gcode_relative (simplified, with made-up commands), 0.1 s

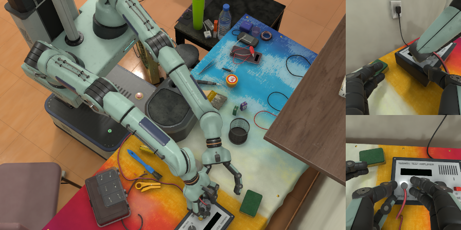R 912 -304 780, 45 -4 -89, -10 -100 0, 30, tips 0 -26 176, 15 26 177, -15 26 177. L 920 -225 760, 61 -63 -48, -72 -70 1, 100, tips 0 62 176, 15 -60 178, -15 -60 178. Camera 1104 -687 2341, -30 35 -89, 82 58 -4

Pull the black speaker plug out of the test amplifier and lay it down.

T1 G91 G1 X0.0 Y0.0 Z0.0 A0.0 B0.0 C0.0 S19.1
T1 M100 (thumb) 0.0 10.1 -4.1
T1 M100 (index) 0.0 -7.4 -2.6
T1 M100 (middle) 0.0 -7.4 -2.6
T2 G91 G1 X0.0 Y0.0 Z0.0 A0.0 B0.0 C0.0 S100.3
